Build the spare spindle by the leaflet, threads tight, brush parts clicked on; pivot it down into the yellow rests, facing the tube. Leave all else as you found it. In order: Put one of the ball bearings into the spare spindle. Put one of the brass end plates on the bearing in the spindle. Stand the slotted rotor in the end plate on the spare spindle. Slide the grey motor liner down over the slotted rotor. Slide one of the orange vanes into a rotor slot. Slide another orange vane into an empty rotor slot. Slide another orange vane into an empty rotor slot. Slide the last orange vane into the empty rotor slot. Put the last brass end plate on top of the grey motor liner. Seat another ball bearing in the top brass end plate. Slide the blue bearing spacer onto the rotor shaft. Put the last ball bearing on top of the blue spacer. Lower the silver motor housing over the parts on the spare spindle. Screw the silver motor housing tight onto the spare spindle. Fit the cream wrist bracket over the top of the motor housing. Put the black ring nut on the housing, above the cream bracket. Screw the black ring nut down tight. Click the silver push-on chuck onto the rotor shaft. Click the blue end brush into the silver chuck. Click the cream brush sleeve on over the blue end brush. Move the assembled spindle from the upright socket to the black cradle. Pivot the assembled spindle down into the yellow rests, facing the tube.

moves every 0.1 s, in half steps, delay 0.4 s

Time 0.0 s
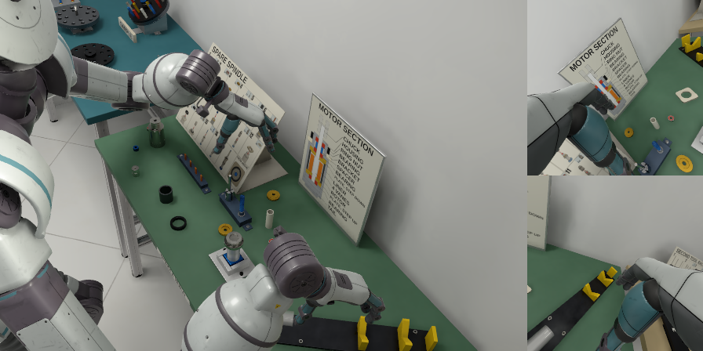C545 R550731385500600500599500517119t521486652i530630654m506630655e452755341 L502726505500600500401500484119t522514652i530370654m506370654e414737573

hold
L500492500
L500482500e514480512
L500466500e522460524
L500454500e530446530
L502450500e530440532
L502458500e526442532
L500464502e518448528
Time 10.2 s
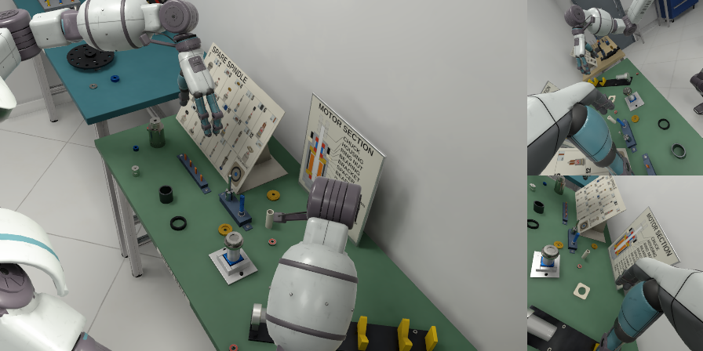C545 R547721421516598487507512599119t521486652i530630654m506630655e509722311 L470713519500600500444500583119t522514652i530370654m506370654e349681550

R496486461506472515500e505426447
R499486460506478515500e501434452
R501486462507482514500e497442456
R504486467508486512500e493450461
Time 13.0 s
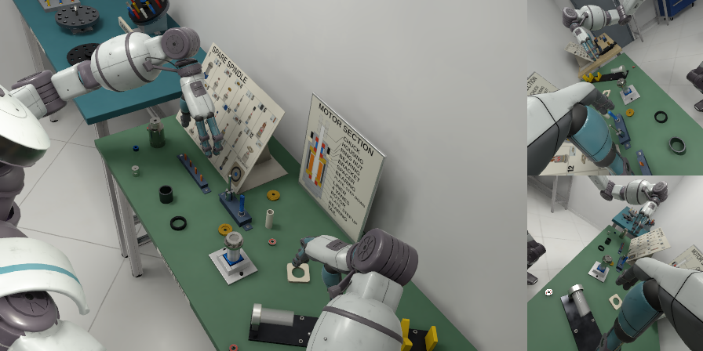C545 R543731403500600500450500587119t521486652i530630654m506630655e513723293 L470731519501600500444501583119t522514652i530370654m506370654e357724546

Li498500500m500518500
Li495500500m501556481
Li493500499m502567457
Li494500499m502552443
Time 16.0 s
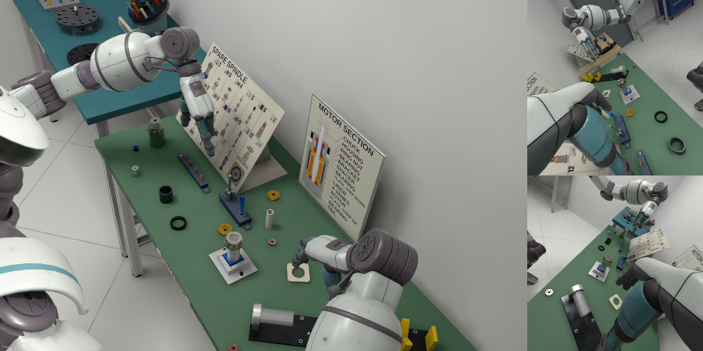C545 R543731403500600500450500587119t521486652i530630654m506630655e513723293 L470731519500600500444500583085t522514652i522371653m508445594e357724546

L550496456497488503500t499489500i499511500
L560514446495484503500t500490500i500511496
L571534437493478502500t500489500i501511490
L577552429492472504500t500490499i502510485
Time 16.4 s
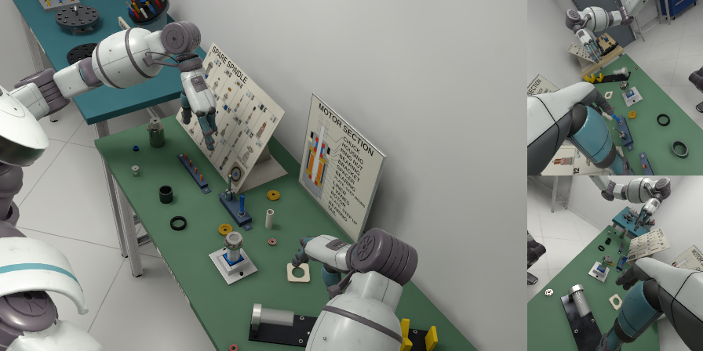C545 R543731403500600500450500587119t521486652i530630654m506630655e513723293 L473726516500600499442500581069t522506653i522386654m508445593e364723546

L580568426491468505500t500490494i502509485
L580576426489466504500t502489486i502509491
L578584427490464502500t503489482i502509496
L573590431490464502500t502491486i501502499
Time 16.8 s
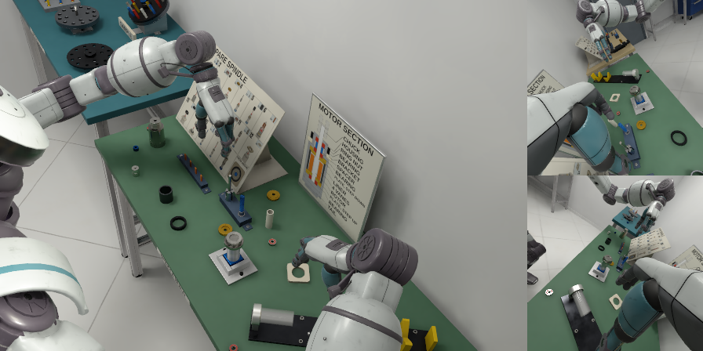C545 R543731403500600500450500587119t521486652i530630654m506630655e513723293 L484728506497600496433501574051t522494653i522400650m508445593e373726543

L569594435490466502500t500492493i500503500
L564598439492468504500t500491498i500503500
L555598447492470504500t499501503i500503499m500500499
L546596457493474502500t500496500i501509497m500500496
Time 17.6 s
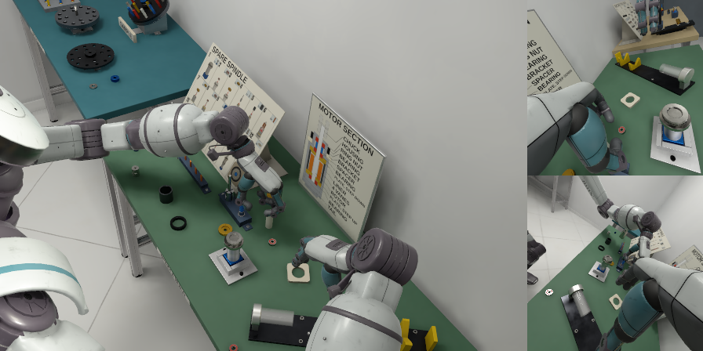C545 R543731402500600500450500587119t521486652i530630654m506630655e513723293 L515763476494598479406502535019t524471634i525416635m508445593e391749526

L501520498t500499500i500499500m501500500
L500508500t500499500i500499500m500500501
Li499497501m500500501
hold
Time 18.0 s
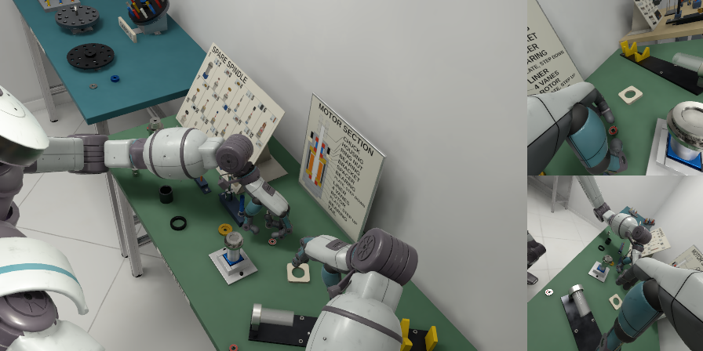C545 R543731403500600500450500587119t521486652i530630654m506630655e513723293 L520779471495597476403501525019t524471634i526417635m508446593e391755521

hold
L503502500
L508504499498500499500
L511506499
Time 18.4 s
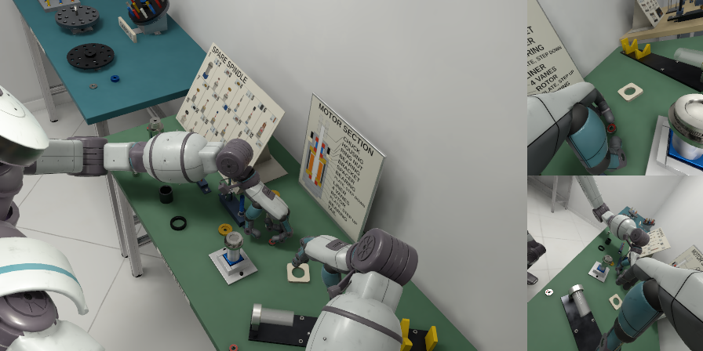C545 R543731403500600500450500587119t521486652i530630654m506630655e513723293 L521782471496597476403502525016t524467633i526416635m509446593e390756520

L510506498
L508506499
L510506500
L510506500
L508508499
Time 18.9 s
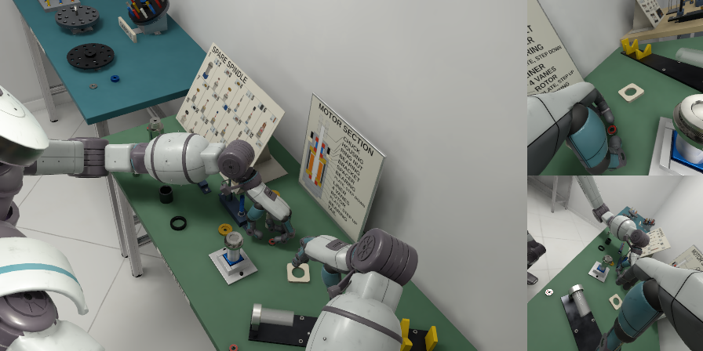C545 R543731403500600500450500587119t521486652i530630654m506630655e513723293 L522782471496597476403502525016t524467633i526416635m509446593e391757519

L507508498501502498500
L507510498
L506510499
L503510500
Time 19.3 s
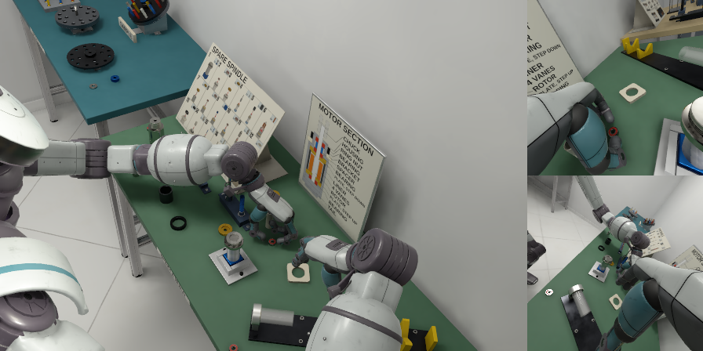C545 R543731403500600500450500587119t521486652i530630654m506630655e513723293 L524784471496597476403502525016t524467633i526416635m509446593e393757518

L503508500
L500506500
L500500500
hold
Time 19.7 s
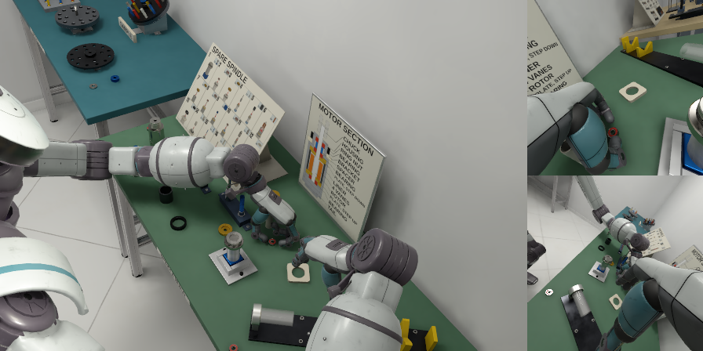C545 R543731403500600500450500587119t521486652i530630654m506630655e513723293 L526786471496597476403503526016t524467633i526416635m509446593e394758517

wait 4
L499496502t499499500i500501500
L499494502t500495500i501505500
L500494500t500495500
Li500505500
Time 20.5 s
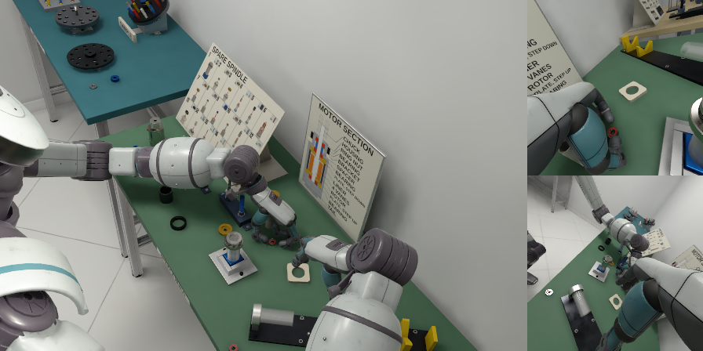C545 R543731403500600500450500587119t521486652i530630654m506630655e513723293 L526786471496597476403503526016t524467633i526416635m509446593e394758517

Li500505500
hold
Lt500499500i501505500
Lt500498500i501505500
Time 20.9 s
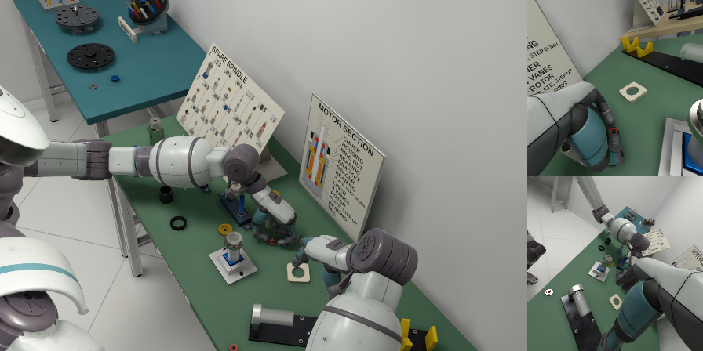C545 R543731403500600500450500587119t521486652i530630654m506630655e513723293 L526785471496597476403503526009t524463633i526421635m509446593e394758517

Lt500497500i501505500
Lt500499499i500501499m500500499
Lt500497498i500503498m500500496
Lt500496497i500504497
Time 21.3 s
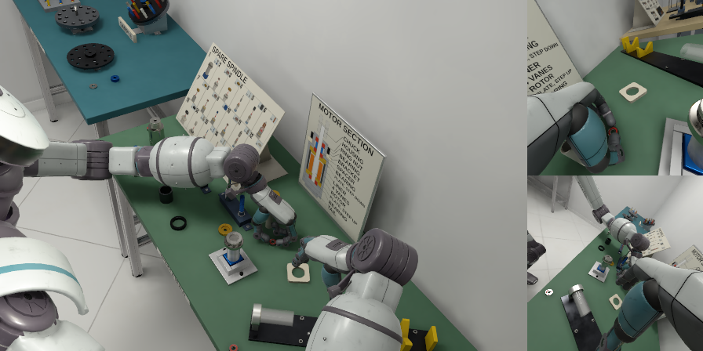C545 R543731403500600500450500587119t521486652i530630654m506630655e513723293 L526785471496597476403503526006t524462634i527426636m509446593e394758517

L500498500m500500496
L498486499t501494498i501505498m500500496
L495468496m500500496
L482446488498498499500m500500496
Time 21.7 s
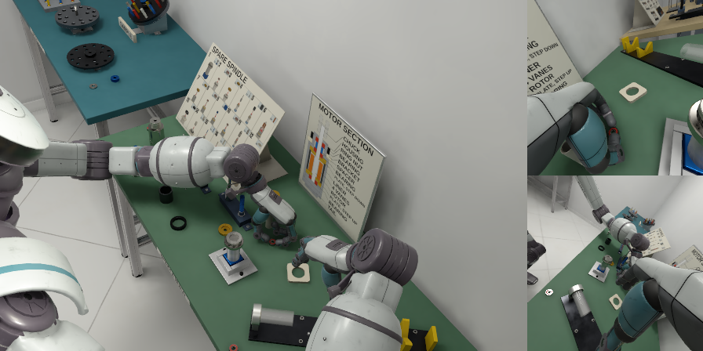C545 R543731403500600500450500587119t521486652i530630654m506630655e513723293 L526785471496597476403503526006t524462633i527426636m509446591e394758517

L467428478
L448412465500498500500i501506497m500500496
L438404456
L433410452499498502500m500500496
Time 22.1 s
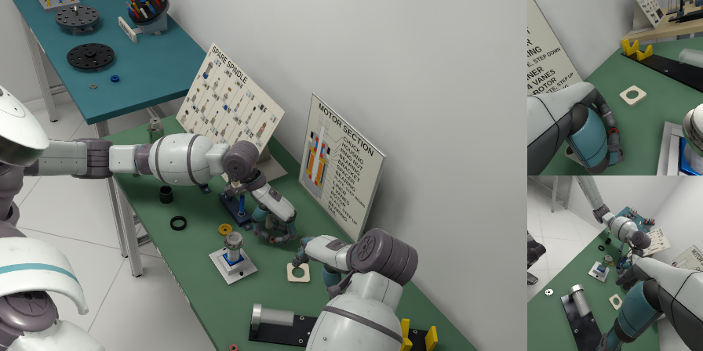C545 R543731403500600500450500587119t521486652i530630654m506630655e513723293 L525781470497597476403503525005t524462633i527426636m509446586e394757518

L436420455499498502500
L444438461m500499498
L451458465500500503500
L462482474
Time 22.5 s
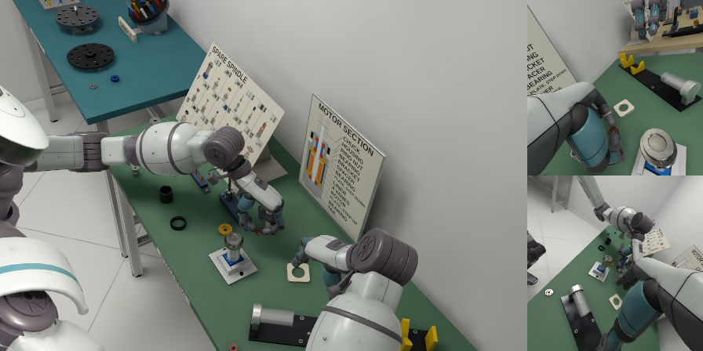C545 R543731403500600500450500587119t521486652i530630654m506630655e513723293 L513762462498597476403504524006t524462634i527426636m509446582e391754522

L471502481499500502500
L485518490
L494524495499500502500
L498518499
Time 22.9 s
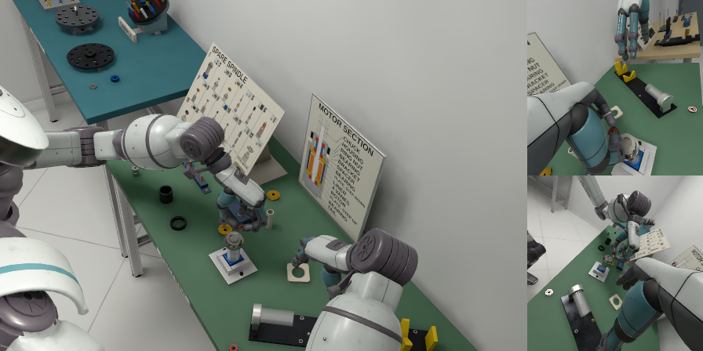C545 R543731402500600500450500587119t521486652i530630654m506630655e513723293 L501751454498597476403504522006t524462634i527426636m509445579e388752525

hold
hold
hold
L500502500
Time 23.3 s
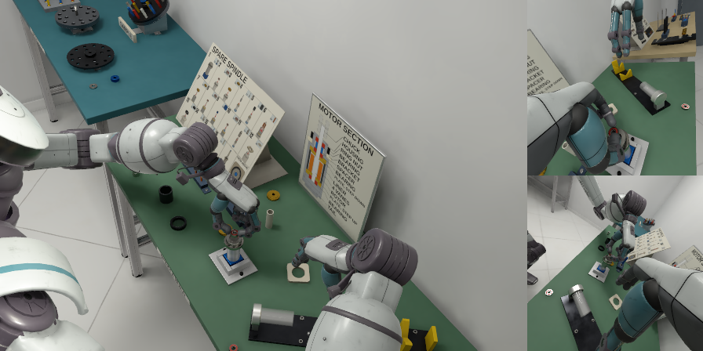C545 R543731403500600500450500587119t521486652i530630654m506630655e513723293 L499754452498597476402503522006t524462634i527426636m509445579e386753524

L500506500503500503500
L500510500
L500508500
L500508500
L500506500
L500506500502500501500
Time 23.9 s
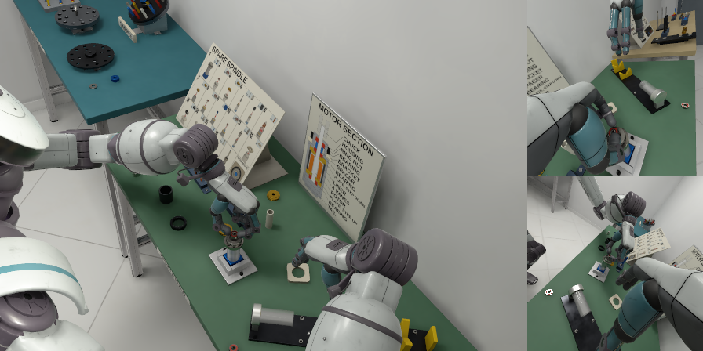C545 R543731403500600500450500587119t521486652i530630654m506630655e513723293 L499755452497597477402502522006t524462634i527426636m509445579e386754524

L500504500
L500504500500500500500
L500504500
L500504500
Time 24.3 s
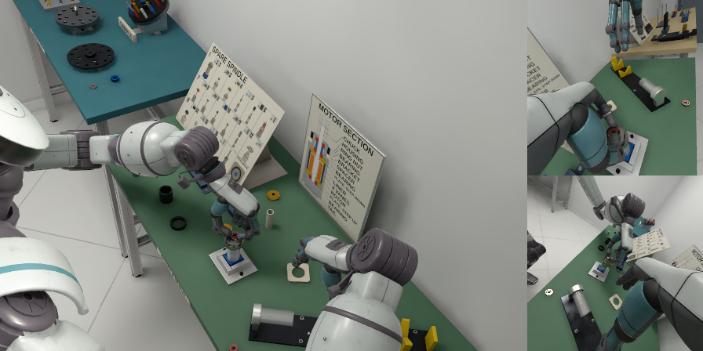C545 R543731403500600500450500587119t521486652i530630654m506630655e513723293 L499757452496597477402502522006t524462634i527426636m509445579e385754524

L500506500
hold
L500500500
hold
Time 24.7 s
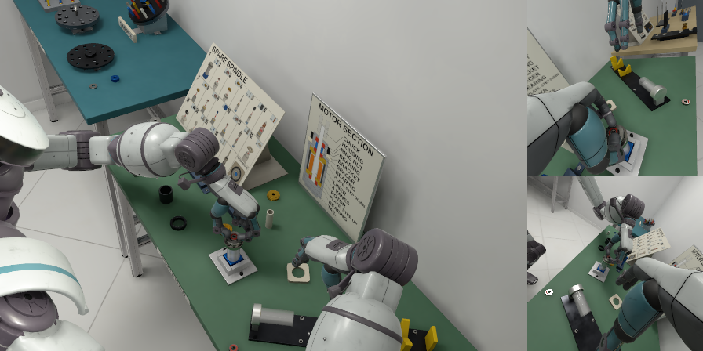C545 R543731403500600500450500587119t521486652i530630654m506630655e513723293 L499758452496597477402501522006t525462634i527426636m509445579e385754524

hold
hold
hold
hold
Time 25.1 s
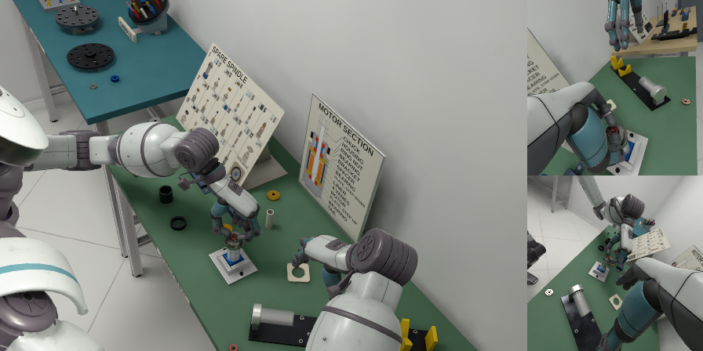C545 R543731402500600500450500587119t521486652i530630654m506630655e513723293 L499758452496597477402501522006t525462633i527426636m509445579e385754524

Rm500499500
Ri497500500m500482500
Ri494500500m500450485
Ri493500499m502433457
Rm503446442
Ri497501500m503474455
hold
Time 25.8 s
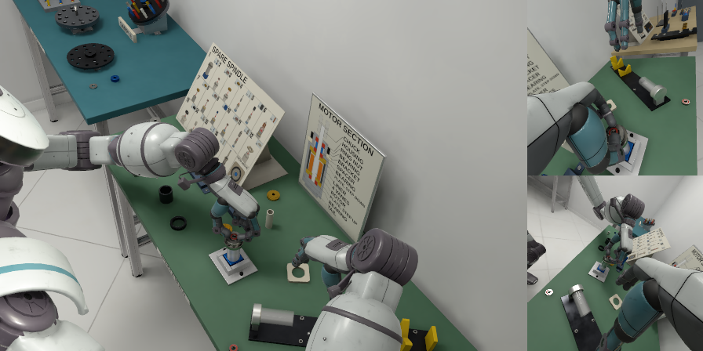C545 R543731403500600500450500587119t521486652i529630654m506626655e513723293 L499758452496597477402501522006t525462633i527426636m509445579e385754524

Rm500499494
Rm500500498
R499494507t500503501i500498501 Lt500497499i500503499
R497482519500502500500t500507501i500495501 Lt499500500i500501500
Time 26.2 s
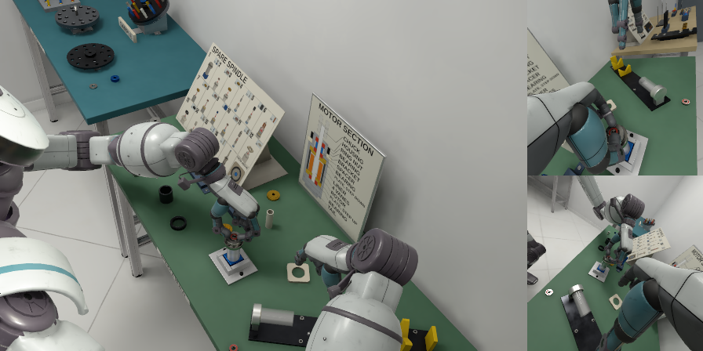C545 R543731403500600500450500587086t521486652i522630653m508556599e513723293 L499758452496597477402501522006t525462633i527426636m509445579e385754524

R493478543499504502500t500510501i500492501 L502500501t500501500i500499500
R487484572500508503500t500511501i500490501 L502498501
R482496600499510504500t500510500i500490500 Lt500502500i500498500
R480506618501514506500t500510500i500490500 Lt500503500i499494500m500501505
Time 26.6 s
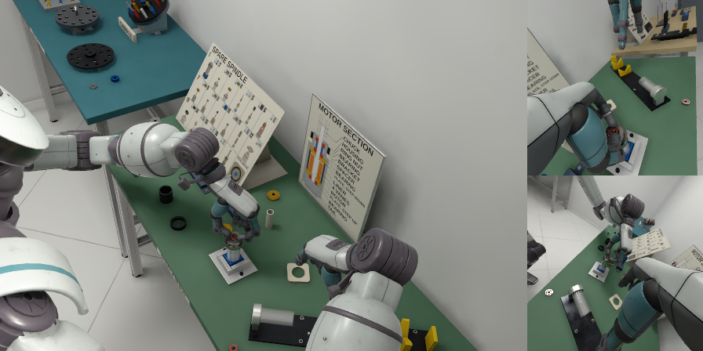C545 R543731403500600500450500587084t521487652i522628653m509555593e514723293 L499758452496597477402501522006t525462633i527426636m509445579e385754524

R478514627499518507500t500511500i500489500 L499492504t500505500i499493500m500501508
R477522629499520507500t500510499i500489497 L495478509500502500500t500503500m500502509
R477526629501520506500t500510493i500489491 L488466527501506498500t500501500m500500507
R477534629502522507500t501511487i501490486 L479460550503514497500t500499500m500500506
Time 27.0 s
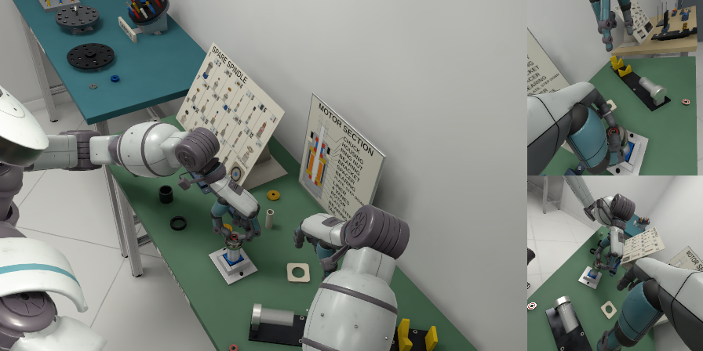C545 R541728417497600500454499589066t522499653i522616655m509555593e518725306 L499757452496597477402501522007t524463633i527425636m509445579e386754524

R478538627502522507500t502510484i503491484 L466456576505522497500m500499504
R478542624502524507500t502505489i502497492e494520586 L458452598508530496500
R479548623501524506500t501504492i501497495 L454450609509538495500
R479554620501524506500i500499498 L451450613511542493500
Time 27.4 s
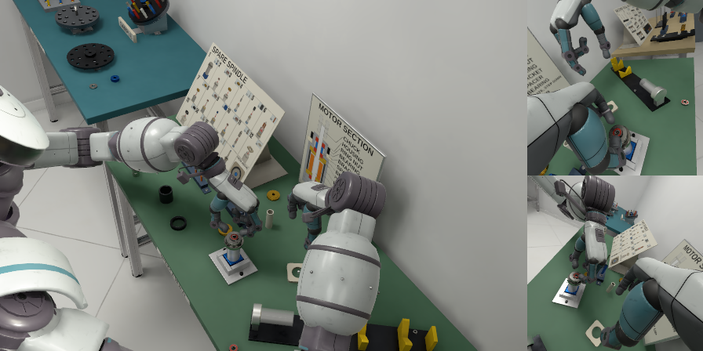C545 R536732444491600499467498594044t522513652i522601651m509555593e522730328 L498753455496597478403501524014t524467633i526418636m509447589e385752526

R478560617502522507500t500502497 L450454614511544493500
R481566614502522507500t501501499 L448456616511544496500
R483572605501520506500t500500499 L451460613511542496500
R483576595502518504500 L453466607509538495500
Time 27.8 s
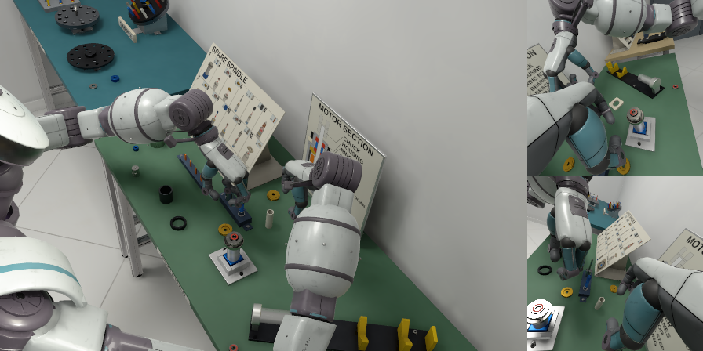C545 R531740471485599500483498599031t524522636i524593637m509555593e521734347 L489744474496599485410503544013t524466633i526418636m509446593e375741535

R486578579502516504500 L459474593508530496500
R488580565502514501500 L466482578506522499500
R492576548502510501500 L474492559504514501500
R494574532502508501500e480524515 L482502540504508501500
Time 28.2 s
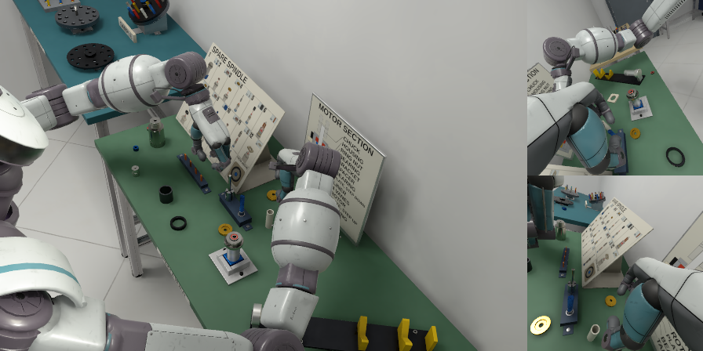C545 R527754496479598502499498600028t525525633i525592635m509555593e516740366 L479734499498600495429502570013t524466633i526418636m509446593e365730542

R499564517 L489506522502504501500
R501548506 L495504509
R502528501
R500514500
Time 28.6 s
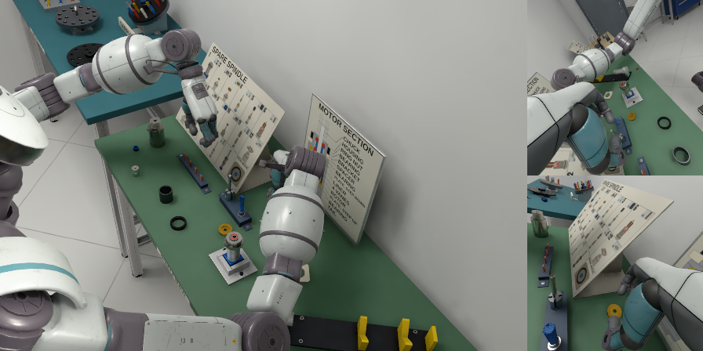C545 R524770510476597504508498600028t524525633i525592635m509555593e509745377 L471730516500600499442501581013t524466633i526418636m509446593e359725545

hold
hold
hold
R503502500
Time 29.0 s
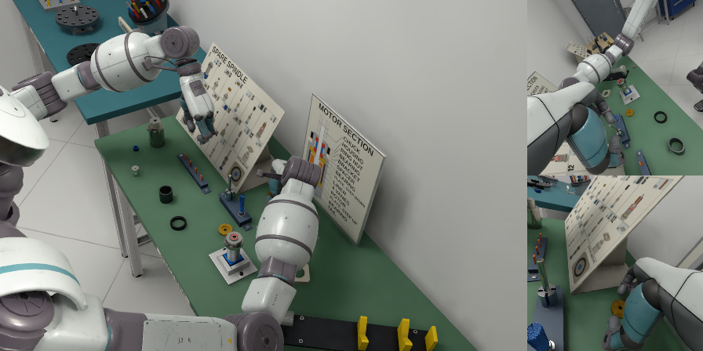C545 R524780513476597505510498599028t524525633i525592635m509555593e507749377 L470731519500600500443500582013t524466633i526418636m509446593e358724545

R505504504
R505506507
R505506507
R505506507
R505506507
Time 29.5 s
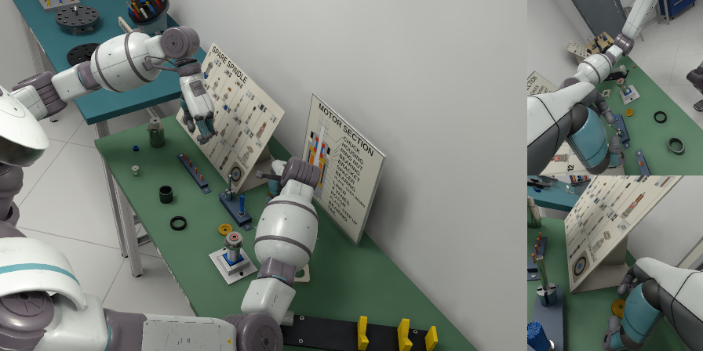C545 R524781513476597505510498599028t524524633i525592635m509555593e506749378 L470731519499600500443500582013t524466633i526418636m509446593e358724545

R505508507
R505508507
R505508507
R505510504
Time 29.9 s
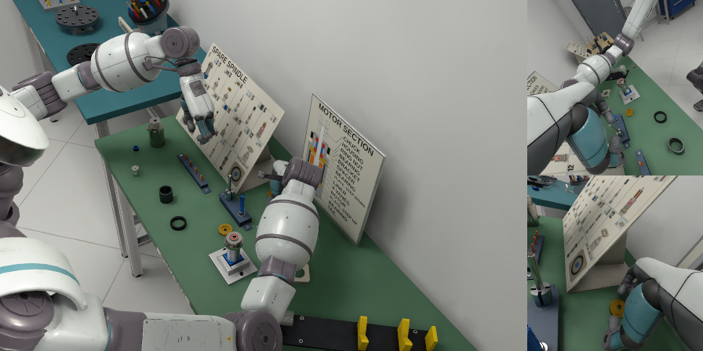C545 R525782514476597505510498599028t524525633i525592635m509555593e506749379 L470731519499600500443500582013t524466633i526418636m509446593e358724545

R503512503
R502512501
R502508501
R500506500
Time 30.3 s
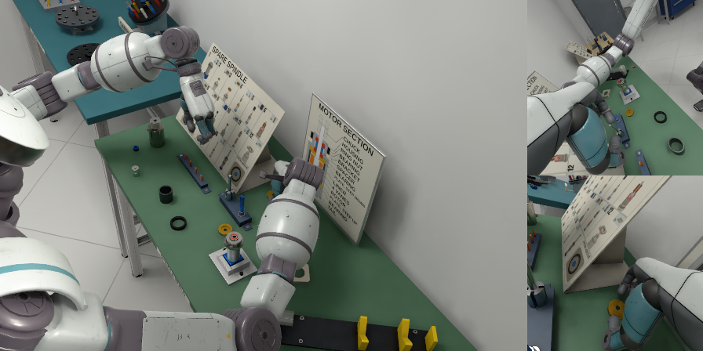C545 R526783516476597505510498599028t524525633i525592635m509555593e506748381 L470731519499600500443500582013t524466633i526418636m509446593e358724545

R500506500
R500506500
R500504500t500500501
R500500500
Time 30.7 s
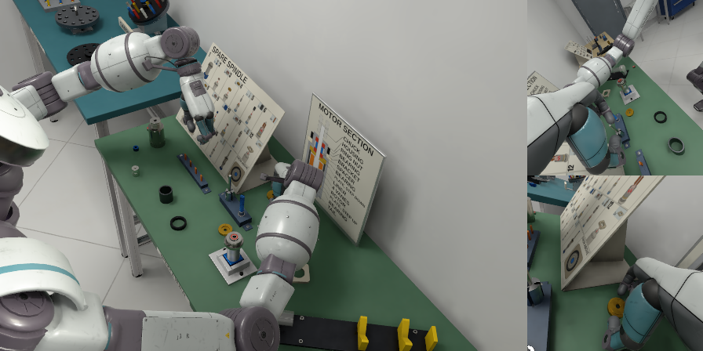C545 R526786516476597505510498599028t524525633i525592635m509555593e505749381 L470731519499600500443500582013t524466633i526418636m509446593e358724545

hold
hold
hold
hold
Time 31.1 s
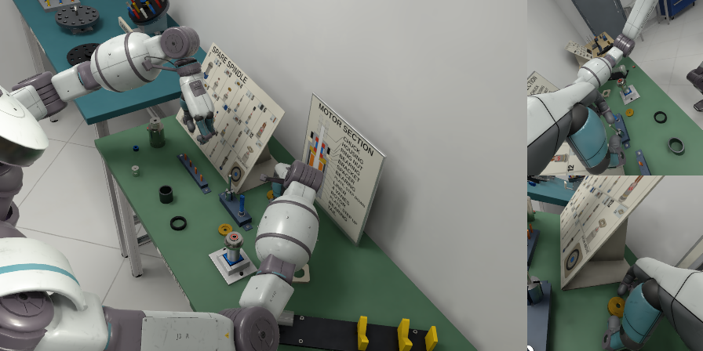C545 R526786516476597505510498599028t524525633i525592635m509555593e505749381 L470731519500600500443500582013t524466633i526418636m509446593e358724545

hold
R500498500t500504500i500497500
R500494500t500505500i501495500
R500494500t500505500
R500496500t500503500i501495500
Rt500502500i500495500
Rt500502500i500495500
Rt500501500i500498500
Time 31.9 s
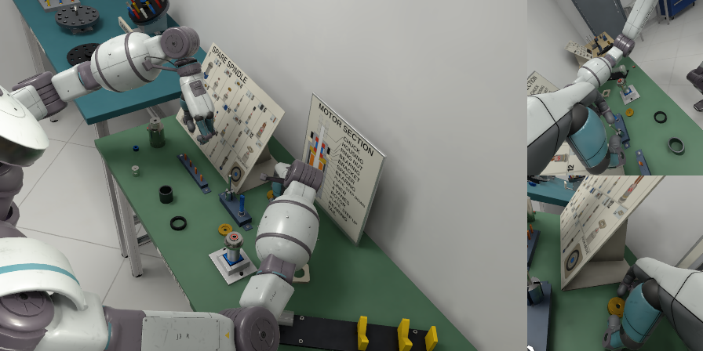C545 R526785516476597505510498599023t524528633i525588635m509555593e505749381 L470731519499600500443500582013t524466633i526418636m509446593e358724545

Rt500500499m500500499
Rt500502498i500497498m500500496
Rt501504498i501495498
Rm500500496
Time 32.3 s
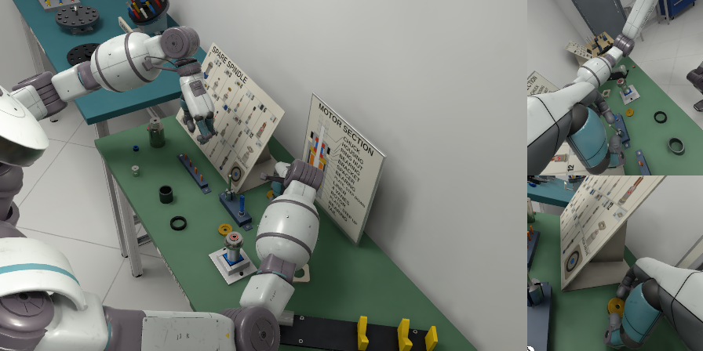C545 R526785516476597505510498599019t524530634i525584636m509555593e505749381 L470731519500600500443500582013t524466633i526418636m509446593e358724545

Rt500505499i501493498m500500496
R500498500m500500496
R500484497m500500496
R498468493m500500496
R493450481501502498500
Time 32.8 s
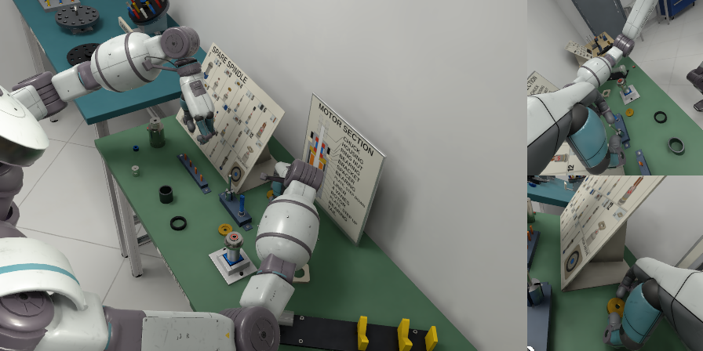C545 R526785516476597505510498599019t525530633i526584635m509555588e505749381 L470731519499600500443500582013t524466633i526418636m509446593e358724545

R484436463m500500496
R473424441500504500500
R466420422499504502500
R460422410500504503500m500501498
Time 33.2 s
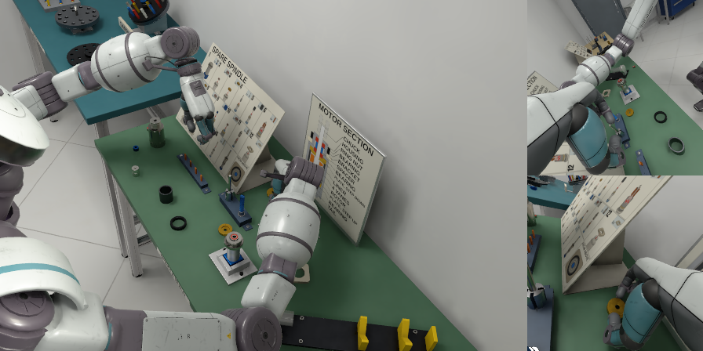C545 R526781515476597505511497599019t525530634i525584636m509555583e506748380 L470731519499600500443500582013t524466633i526418636m509446593e358724545

R457426405500504503500
R455430401499506502500e517494413
R453436396497506503500e516490412
R452444395497506503500
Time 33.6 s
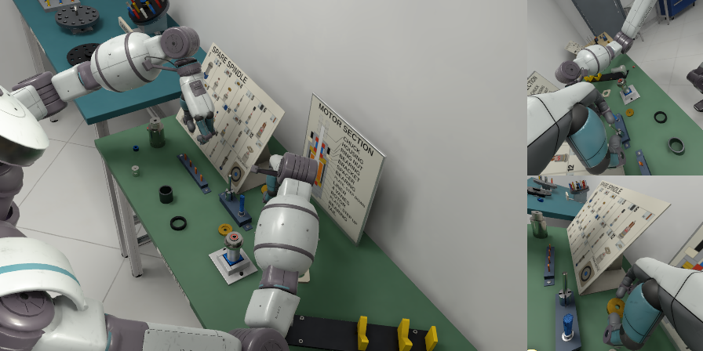C545 R519763499477597507514496599019t525530634i525584636m509555580e510748364 L470731519500600500443500582013t524466633i526418636m509446593e358724545

R453452396497504503500
R457466405497502503500
R462478414499502502500
R468496429499502502500
